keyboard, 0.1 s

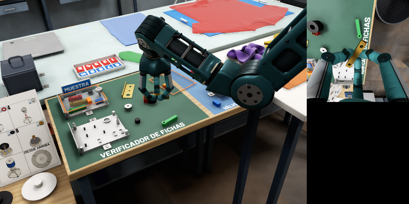R -18 472 696, 0 100 0, -2 0 -100, 11, tips 0 -19 153, 10 6 150, -10 6 150. Base. Camera 1479, -4 58 81, 100 6 0

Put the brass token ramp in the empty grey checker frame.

> x11 B 28 0 0.0
